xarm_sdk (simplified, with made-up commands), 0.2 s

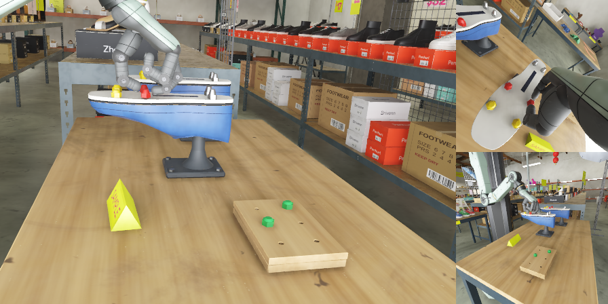R 211 390 164, -4 -14 -99, 31 94 -14, 8, tips 23 38 128, 24 76 131, 8 53 80, -13 50 71. Base. Camera 932 64 297, -77 56 -29, 57 82 6
arm.set_servo_cartesian([210.9, 390.0, 164.5, -171.8, 0.3, 162.0])
arm.set_gripper_position(56)
arm.move_thumb(23.0, 37.6, 128.4)
arm.move_index(23.5, 75.7, 130.6)
arm.move_middle(8.3, 52.7, 80.3)
arm.move_ring(-13.4, 49.9, 71.4)
base.move(0.0, 0.0, 0.0)

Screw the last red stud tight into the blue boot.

arm.set_servo_cartesian([211.4, 391.4, 164.4, -172.0, -0.1, 180.0])
arm.move_thumb(22.1, 36.8, 128.4)
arm.move_index(22.8, 75.9, 130.5)
arm.move_middle(8.3, 52.7, 87.3)
arm.move_ring(-13.3, 48.9, 78.4)
